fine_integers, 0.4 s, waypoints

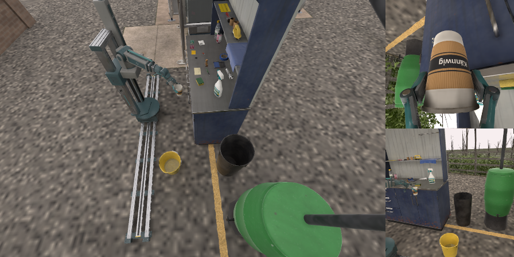R 642 -253 917, 63 -28 -73, 42 91 0, 73. Base. Camera 925 -1401 2069, -7 50 -86, 100 9 -2
64151,-25310,91742,5095,23363,-1997,7277,0,0,0

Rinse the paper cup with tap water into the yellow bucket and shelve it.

68202,-17582,100400,3878,23576,-1510,7180,9,-56,-3
